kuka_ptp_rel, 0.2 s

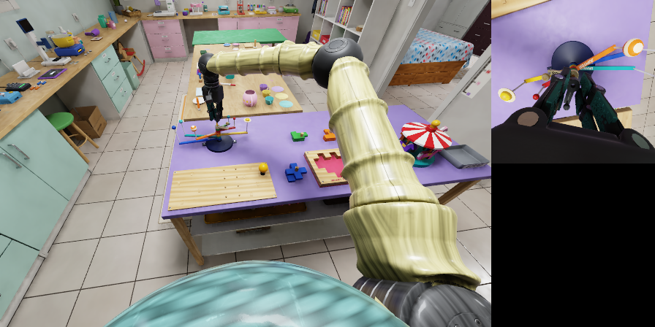R joints 107 22 62 69 -67 -76 -102, 930 -106 168, 0 0 -100, 62 79 0, 20. Torso joints 597. Base. Camera 128 -22 678, 66 -19 -73, -28 -96 0

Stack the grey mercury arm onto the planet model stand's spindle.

PTP_REL {A1 -0.29, A2 -0.29, A3 -0.17, A4 -0.43, A5 -0.01, A6 0.12, A7 -0.34}
GRIP(0.0)
